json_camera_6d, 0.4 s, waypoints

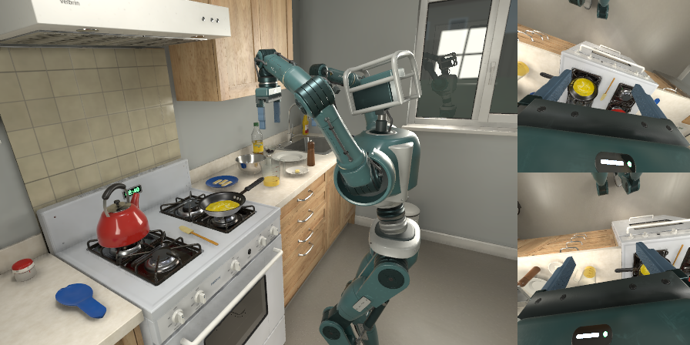R 264 -229 1329, 6 94 33, -46 32 -83, 110. L 41 -177 1054, 6 94 33, -46 32 -83, 110. Base. Camera 1574, -6 -94 -33
{"right": {"position": [0.264, -0.229, 1.329], "rotation": [0.888, 0.101, -0.449, -0.456, 0.323, -0.829], "gripper": 0.110}, "left": {"position": [0.041, -0.177, 1.054], "rotation": [0.888, 0.100, -0.448, -0.455, 0.324, -0.829], "gripper": 0.110}, "base": [0.000, 0.000, 0.000]}

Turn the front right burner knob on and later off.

{"right": {"position": [0.264, -0.229, 1.329], "rotation": [0.888, 0.101, -0.450, -0.456, 0.323, -0.829], "gripper": 0.110}, "left": {"position": [0.041, -0.177, 1.054], "rotation": [0.888, 0.101, -0.448, -0.455, 0.324, -0.829], "gripper": 0.110}, "base": [0.013, 0.055, -0.039]}
